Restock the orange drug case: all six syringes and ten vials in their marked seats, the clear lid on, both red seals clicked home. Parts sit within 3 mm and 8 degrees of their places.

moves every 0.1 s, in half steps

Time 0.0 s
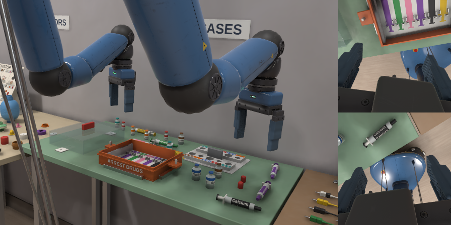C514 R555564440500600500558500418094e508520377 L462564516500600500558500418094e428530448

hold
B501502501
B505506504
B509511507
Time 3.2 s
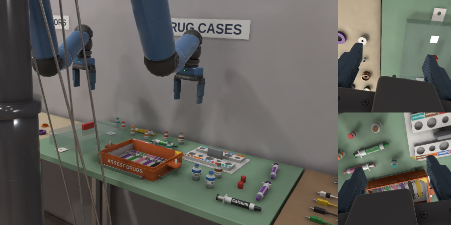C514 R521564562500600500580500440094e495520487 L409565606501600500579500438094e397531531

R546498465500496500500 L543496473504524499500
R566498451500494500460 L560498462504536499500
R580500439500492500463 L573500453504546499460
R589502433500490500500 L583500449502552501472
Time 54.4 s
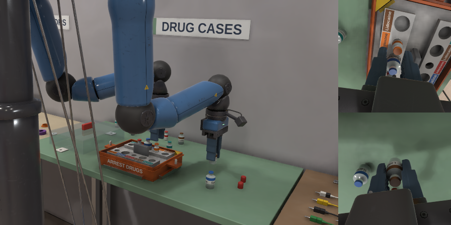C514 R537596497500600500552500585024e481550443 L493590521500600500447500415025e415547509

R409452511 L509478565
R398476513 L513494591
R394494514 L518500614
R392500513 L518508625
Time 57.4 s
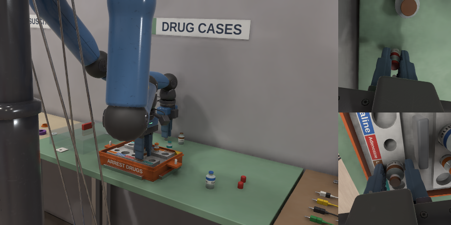C514 R483601503500600499552501585032e478548423 L501609585501600500448500415015e438531539

R500472500 L496468488
R503458499 L490442469
R508454494501500498516 L479422444
R524468487 L469414417
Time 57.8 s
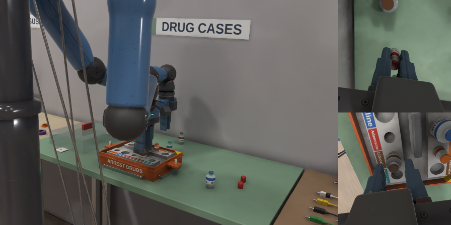C514 R484593502500600500552500585032e477549424 L499597578501600500448501415015e432537533

R542488476 L463422398
R562498468 L462448389
R576500463 L460472389
R584500459 L460490389
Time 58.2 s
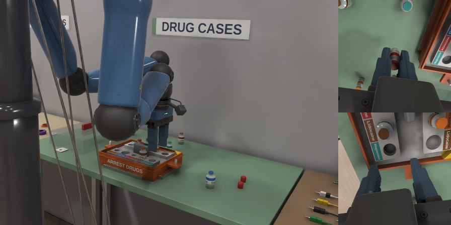C514 R497591496500600500552500585048e472548422 L491585555501600501447501415015e421545520

R586500460500500500500 L459498386
R584502459 L459502386
R587506458 L460502389
R587512458 L460506389
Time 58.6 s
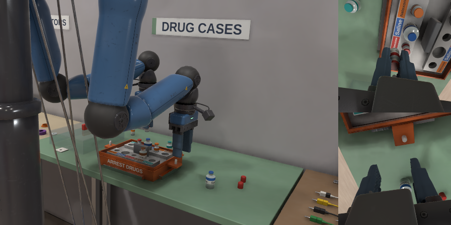C514 R516592487499600500552500585048e466548426 L482584530501600501448501415015e408549510

R587520458 L463514394
R579524462 L469534411
R566524468 L477550433
R548518478 L487546459
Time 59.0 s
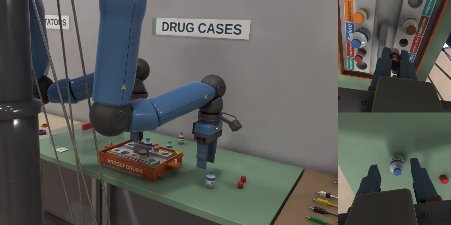C514 R533597479499600501552500585048e468549434 L476591510500600501447501415015e398550507

R530512487 L494532481
L498516493
hold
R500500500 L500500500
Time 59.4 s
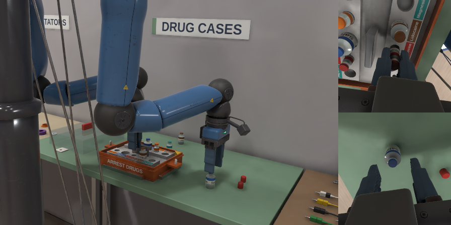C514 R537598477500600500552500585048e469550436 L475596507500600500448500415015e396550506

hold
R498502499
R496514501 L500504500
R494528500 L498508499
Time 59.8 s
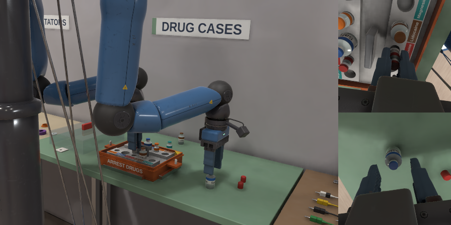C514 R536600477500600500552500585048e469550435 L475596507500600500448500415015e396550506

R494538500 L498516499
R496542501 L500520500
R498534499 L500520500
R500520500500500500473 L500514500500500500510
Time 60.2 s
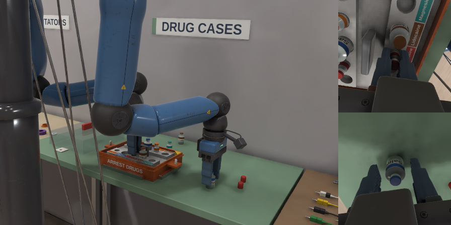C514 R536609477500600500552500585048e468549435 L475601507500600500448500415015e395550506

R500508500 L500508500500500500508
R500502500
R500500500
hold
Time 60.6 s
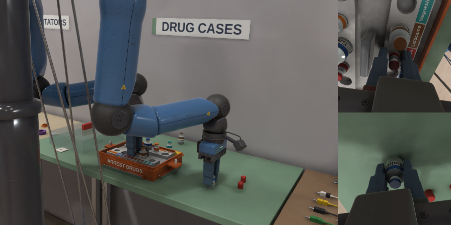C514 R536609477500600500552500585027e468549435 L475601507500600500448500415023e395550506

hold
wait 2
R500496500 L500496500
R497486501 L500484500
R494468504 L500472500
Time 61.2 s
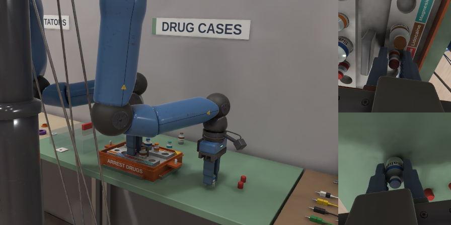C514 R536608477500600500552500585027e468549435 L475600507500600500448500415023e395550506

R480442510 L499460504
R459422520 L498454512500500500515
R436422533 L496468535
R420434542 L494486561
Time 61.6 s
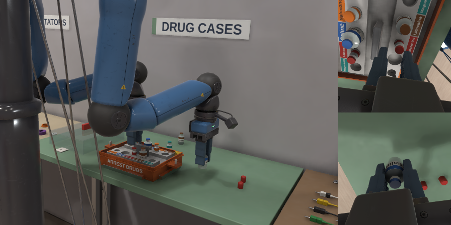C514 R527593482501600500552500585027e467549431 L474591511501600500447500415031e396550507

R409460549 L491496588
R404484551 L488500608
R404494551 L487502618
R404500551 L488502621
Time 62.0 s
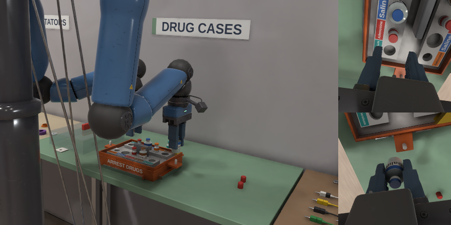C514 R506587492501600500552500585027e470548424 L472591534500600499448500415038e398550508

R404502551 L490500621
R404502551 L487500623
R402500551 L487502623
R404500551 L489506623
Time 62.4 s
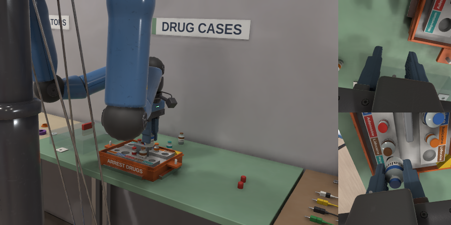C514 R485587503501600500552500585027e477549427 L468591560501600499447499415038e405549515

R414502546 L489514623
R425506540 L488522621
R446522528 L490524609
R468538519 L491522592
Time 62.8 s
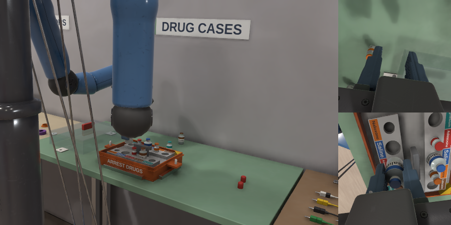C514 R469589512501600500552500585027e480550435 L465596587501600499448499415038e412546528

R487538508 L495518564
R496528501 L498510537
R499516497 L498504518502500501500
hold
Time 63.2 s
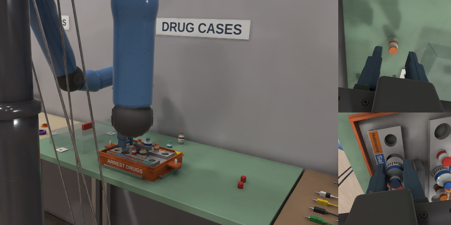C514 R467596512500600500552500585027e480550435 L464598597500600499447500415038e415543534

hold
hold
R499502502 L502514501
R500508500 L502528501
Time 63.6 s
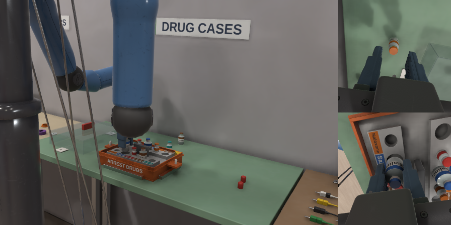C514 R467596513500600500552500585027e480550435 L464600597500600500448500415038e415543534

R500516500 L502538501
R500520500 L501542503
R500518500 L499534502
R500514500500500500510 L500520500500500500473
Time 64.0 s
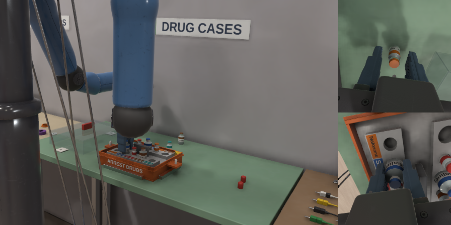C514 R467600513500600500552500585027e480550434 L464608597500600500448500415038e415543535

R500506500500500500508 L500508500
hold
hold
hold
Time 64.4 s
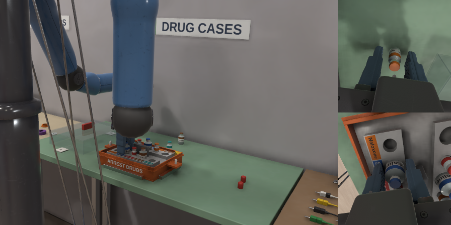C514 R467601513500600500552500585035e480550434 L464609597500600500448500415029e415543535

hold
hold
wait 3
R500498500 L501498498
R500486500 L499486496
